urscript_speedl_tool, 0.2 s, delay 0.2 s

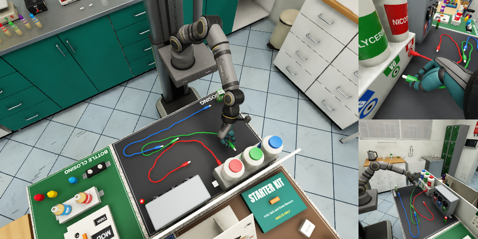R 175 836 290, 46 80 -37, -84 27 -47, 4, tips 14 27 105, 13 50 106, 5 38 53. Base. Camera 899, -6 89 45, 100 6 0

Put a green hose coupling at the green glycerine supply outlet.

speedl(in_tool([0.000, 0.000, 0.000, 0.00, 0.02, 0.04]), a=5)
rq_move(255)
set_thumb([0.000, -0.004, 0.005])
set_index([0.000, 0.000, 0.000])
set_middle([0.000, 0.000, 0.000])
set_base([0.000, 0.000, 0.00])
